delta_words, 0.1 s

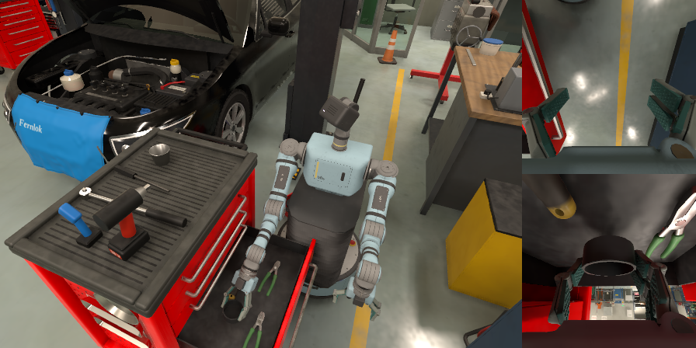R -93 1144 550, -36 73 -58, 85 0 -53, 73. L 341 1053 514, 0 100 0, 92 0 -39, 120. Camera 1707, 1 64 76, 100 -1 0

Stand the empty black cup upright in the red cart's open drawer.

R left 2 down 25 away 2 tipaway 0 close 10 L right 0
